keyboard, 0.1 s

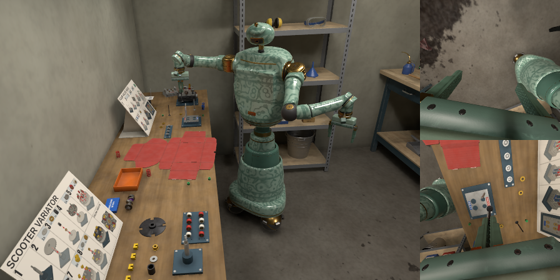R -214 594 1884, 0 100 -1, -100 0 -7, 3. L 681 749 1429, 0 100 0, -76 0 64, 110. Base. Camera 832, -2 46 89, 100 4 0

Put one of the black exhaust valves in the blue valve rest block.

R> x3 B -3 -2 -0.1
